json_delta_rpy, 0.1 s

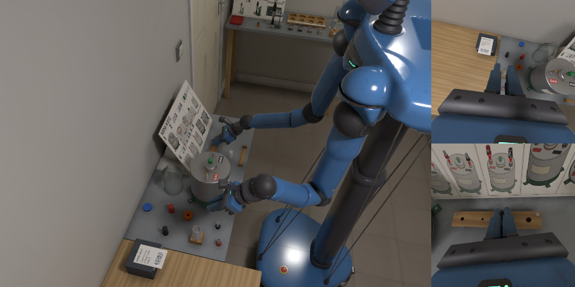R 575 -191 46, 69 12 -71, 17 -99 0, 8. L 451 389 362, 71 1 -71, 2 -100 0, 15. Base. Camera 316 1017 1355, 14 -67 -73, -97 -23 2

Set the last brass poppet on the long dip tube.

{"right": {"position": {"x": -0.9, "y": 2.5, "z": 10.7}, "rotation": {"roll": 0.0, "pitch": 0.0, "yaw": 0.5}, "grip": 0.00}}
